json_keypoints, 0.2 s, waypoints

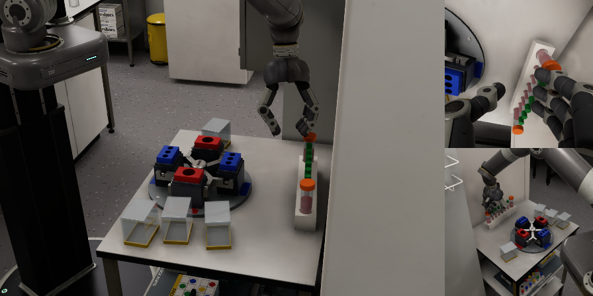R 668 296 998, 18 -14 -97, 72 70 4, 43, tips 0 -34 176, 30 32 178, 0 33 178, -30 33 178. Base. Camera 1343 -735 1637, -57 65 -50, 76 65 -2
{"arm": {"points": [646.0, 312.1, 1114.6, 645.3, 273.7, 996.6, 690.6, 317.8, 999.0], "thumb": [0.0, -33.8, 176.0], "index": [30.3, 32.1, 178.0], "middle": [0.0, 32.7, 178.1], "ring": [-30.3, 32.7, 177.9]}, "base": [0.0, 0.0, 0.000]}

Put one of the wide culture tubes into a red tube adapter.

{"arm": {"points": [662.5, 355.5, 1111.4, 667.4, 315.4, 994.1, 710.5, 361.2, 997.1], "thumb": [0.0, -34.0, 176.3], "index": [30.3, 31.7, 177.8], "middle": [0.0, 32.2, 178.0], "ring": [-30.3, 32.4, 177.8]}}
